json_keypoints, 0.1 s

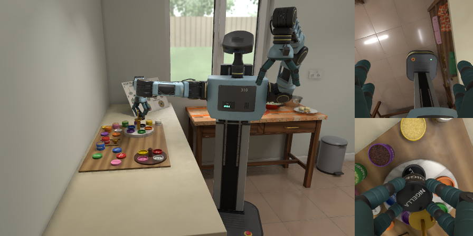R -107 -610 124, 0 0 -100, 26 96 0, 24, tips 21 -18 128, 19 22 130, -19 24 131, -19 -23 130. L 499 115 454, 0 0 -100, 0 -100 0, 112, tips 19 66 131, 19 -66 131, -19 -66 131, -19 66 131. Base. Camera 1478 -93 605, -94 -16 -30, -17 99 0
{"right": {"points": [-107.0, -610.1, 243.9, -112.9, -631.6, 123.9, -101.2, -588.9, 123.9], "thumb": [21.4, -17.9, 128.2], "index": [18.6, 22.5, 129.9], "middle": [-18.6, 24.2, 130.5], "ring": [-18.6, -22.6, 130.4]}, "left": {"points": [498.8, 114.4, 573.9, 498.6, 48.8, 453.8, 498.5, 180.5, 454.0], "thumb": [18.6, 66.1, 131.0], "index": [18.6, -66.1, 131.0], "middle": [-18.6, -66.1, 131.0], "ring": [-18.6, 66.1, 131.0]}, "base": [0.0, 0.0, 0.000]}

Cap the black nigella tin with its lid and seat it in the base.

{"right": {"points": [-108.4, -611.0, 219.3, -112.2, -625.3, 99.3, -104.5, -597.0, 99.3], "thumb": [18.7, 14.7, 108.1], "index": [18.6, -27.6, 90.0], "middle": [-18.6, -28.4, 89.6], "ring": [-18.6, 28.4, 89.4]}, "left": {"points": [498.7, 114.5, 573.8, 498.5, 48.8, 453.7, 498.5, 180.5, 453.9]}}
